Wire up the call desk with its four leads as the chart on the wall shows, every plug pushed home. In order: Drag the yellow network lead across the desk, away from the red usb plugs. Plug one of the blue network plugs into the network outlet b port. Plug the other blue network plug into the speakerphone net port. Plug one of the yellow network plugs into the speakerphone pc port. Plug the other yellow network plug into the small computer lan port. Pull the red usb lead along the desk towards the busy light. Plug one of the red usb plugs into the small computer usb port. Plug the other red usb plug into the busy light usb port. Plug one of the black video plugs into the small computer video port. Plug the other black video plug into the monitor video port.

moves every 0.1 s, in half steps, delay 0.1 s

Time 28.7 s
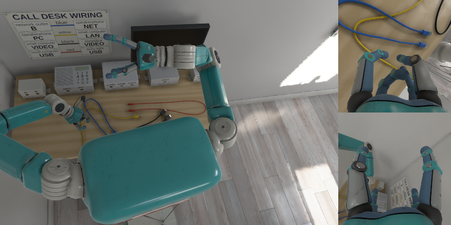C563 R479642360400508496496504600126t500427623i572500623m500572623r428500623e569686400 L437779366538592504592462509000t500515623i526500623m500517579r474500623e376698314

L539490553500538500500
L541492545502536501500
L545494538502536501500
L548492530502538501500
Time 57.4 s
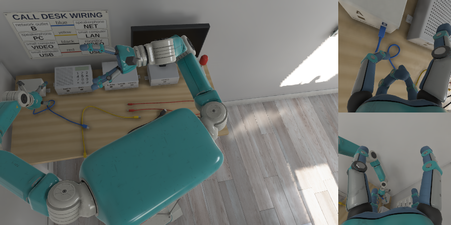C563 R466642349405508471471504596126t500427623i572500623m500572623r428500623e543686411 L383777388511590543524456586063t500593610i522500624m500517579r478500624e384700299

L530496485495536501500
L528496484496534502500
L530496485497534501500
L530498485497536501500
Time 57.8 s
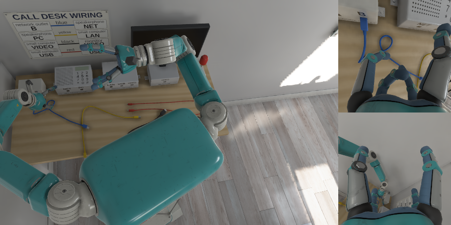C563 R466642349405508471471504596126t500427623i572500623m500572623r428500623e543686411 L390777384521591535547460578063t500593610i522500624m500517579r478500624e385701299

L531498486499536502500
L530498485499536502500
L531500483499536502500
L530500485500536500500
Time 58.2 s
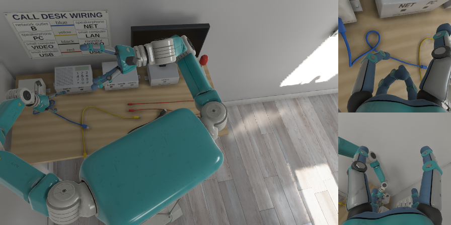C563 R466642349405508471471504596126t500427623i572500623m500572623r428500623e543686411 L396778381528592527567461563063t500593610i522500624m500517579r478500624e385702299

L530498485500536500500e504500509
L530498485500536500500
L531498486500536500500
L531500483500536500500
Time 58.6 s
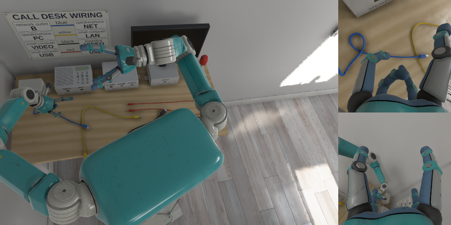C563 R466642349405508471471504596126t500427623i572500623m500572623r428500623e542686411 L403778378534592518582461543063t500593610i522500624m500517579r478500624e386702300

L531502483500536500500
L530502485500536500500
L531502486500536500500
L531506486500536500500
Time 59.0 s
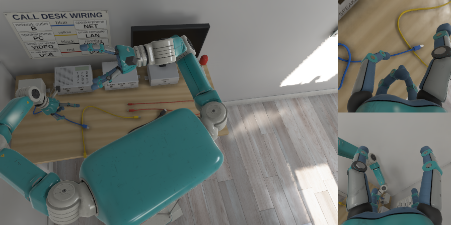C563 R466642349405508471471504596126t500427623i572500623m500572623r428500623e542686411 L410779374538592507590461519063t500593610i522500624m500517579r478500624e387703302

L530510485500536500500
L531514483500536500500
L532516484502536501500
L531520486502536501500
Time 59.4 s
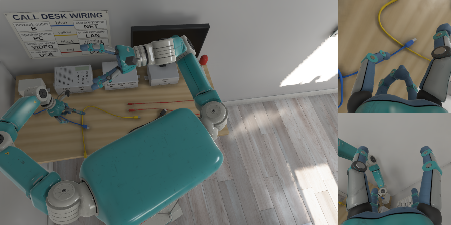C563 R466642349405508471471504596126t500427623i572500623m500572623r428500623e542686411 L416782371539592497592461493063t500593610i522500624m500517579r478500624e389706305

L530522485501534503500
L527520486501530503500
L522516490501524503500
L513508494500514500500
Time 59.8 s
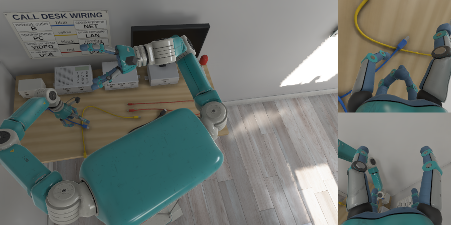C563 R466642349405508471471504596126t500427623i572500623m500572623r428500623e542686411 L422787368535593488588463471063t500593610i522500624m500517579r478500624e392708308

hold
hold
hold
Lt500478512i505500500r495500500
Lt500455517
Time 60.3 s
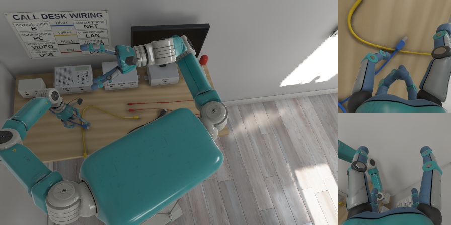C563 R466642349405508471471504596126t500427623i572500623m500572623r428500623e542686411 L423788368535593487587462467063t500593610i522500624m500517579r478500624e393709309

Lt500454515
Lt500453505
Lt500460498
Lt500469496
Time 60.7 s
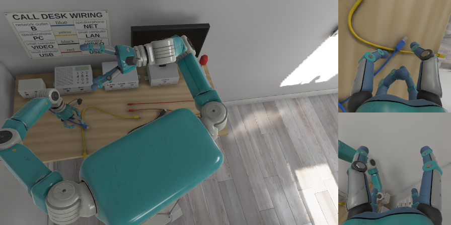C563 R466642349405508471471504596126t500427623i572500623m500572623r428500623e542686411 L423788368535593487587463467015t500546627i526500624m500517579r474500624e393709309

hold
Lt500493498
hold
hold
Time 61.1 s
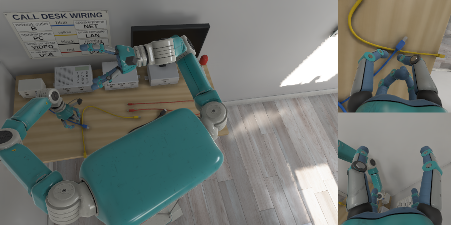C563 R466642349405508471471504596126t500427623i572500623m500572623r428500623e542686411 L423788368535593487587463468000t500515624i527500624m500517579r473500624e393709309

L520500486499500497500
L537504476
L538512474498500496500
L529520482499500495500
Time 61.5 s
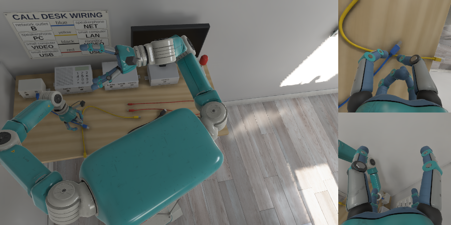C563 R466642349405508471471504596126t500427623i572500623m500572623r428500623e542686411 L428789365536592486586461468000t500515623i527500624m500517579r473500624e392710308

L520520493499498495500
L510516503498498492500
L506508510497498489500
L504502514495498488500
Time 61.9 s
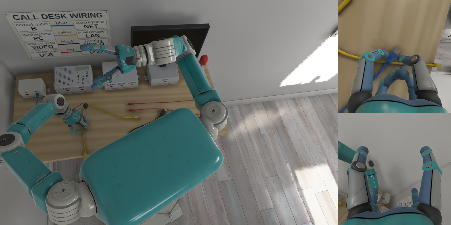C563 R466642349405508471471504596126t500427623i572500623m500572623r428500623e542686411 L432793364542590485584456469000t500515623i527500624m500517579r473500624e394713308

L504500514495498488500
L505504512496498486500
L505506512496498486500
L505508507495498488500
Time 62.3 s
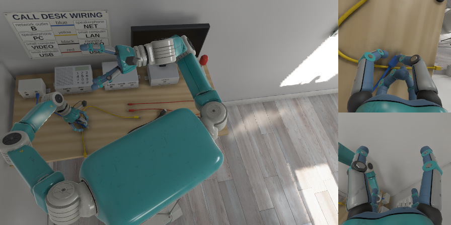C563 R466642349405508471471504596126t500427623i572500623m500572623r428500623e542686411 L433794367551585483580447472000t500515623i527500624m500517579r473500624e398717310

L502504504
hold
hold
hold
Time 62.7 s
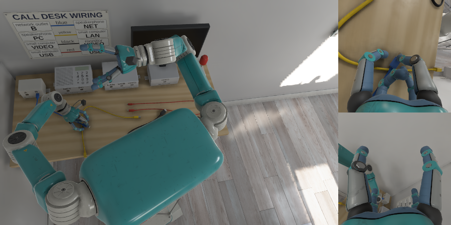C563 R466641349405508471471504596126t500427623i572500623m500572623r428500623e542686411 L433795368554582482578443474000t500515623i527500624m500517579r473500624e401720312

L501500498
L501502498
hold
hold
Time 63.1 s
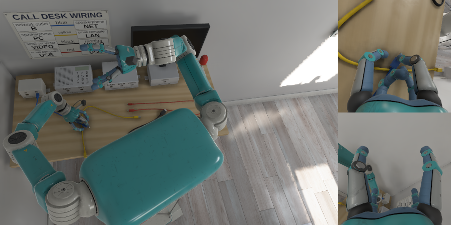C563 R466641349405508471471504596126t500427623i572500623m500572623r428500623e542686411 L433796368554582482578443474000t500515623i527500624m500517579r473500623e401720312

Lt500499499
hold
L501498498
hold
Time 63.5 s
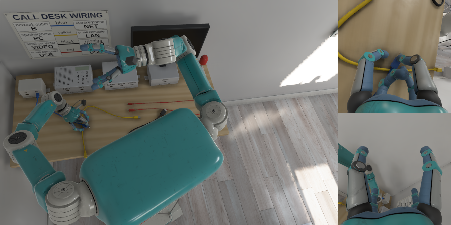C563 R466642349405508471471504596126t500427623i572500623m500572623r428500623e542686411 L433796368554582482578443474000t500515623i527500624m500517579r474500623e401720312

hold
Lt500500501i489500502r511500502
Li484500497r516500497
Li483500496r517500496
L501498498t500501500i479500490r520500491
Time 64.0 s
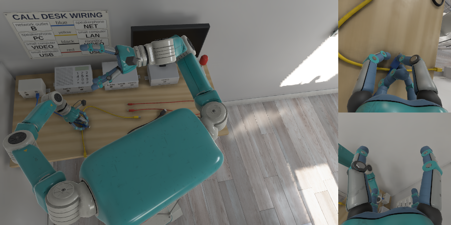C563 R466642349405508471471504596126t500427623i572500623m500572623r428500623e542686411 L433796368554582482578443474000t500515623i517500624m500517579r483500624e401720312

Li482500492r519500491
Li483500492r519500490
Lt500499499i482500491r519500489
Lt500498499i482500490
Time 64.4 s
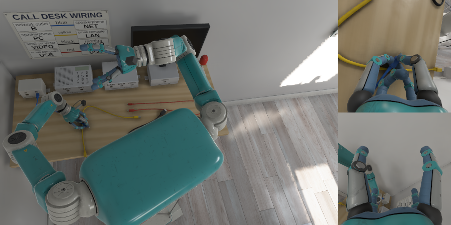C563 R466642349405508471471504596126t500427623i572500623m500572623r428500623e542686411 L433796368554582482578443474000t500516623i511500622m500517579r488500622e401720312

Lt500499499
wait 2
L501492498
L501484498
L500472500
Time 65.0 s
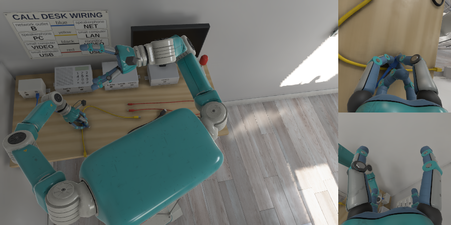C563 R466642349405508471471504596126t500427623i572500623m500572623r428500623e542686411 L433795368554582482578443474000t500515622i510500622m500517579r488500622e400720312

L500462500
L501458498
L502460497
L501474498
